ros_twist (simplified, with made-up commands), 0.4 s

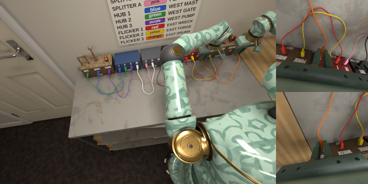R 605 -243 74, 14 0 -99, 0 100 0, 11. L 603 -34 73, 17 0 -99, 0 100 0, 11. Base. Camera 77 363 692, 51 2 -86, -13 -99 -9

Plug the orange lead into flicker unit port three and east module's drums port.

right_twist: {linear: {x: 0.018, y: -0.002, z: -0.044}, angular: {x: 0.00, y: 0.00, z: 0.00}}
right_gripper: {position: 0.000}
left_twist: {linear: {x: 0.020, y: 0.003, z: -0.045}, angular: {x: 0.00, y: 0.00, z: 0.00}}
left_gripper: {position: 0.000}
cmd_vel: {linear: {x: 0.000, y: 0.000}, angular: {z: 0.000}}
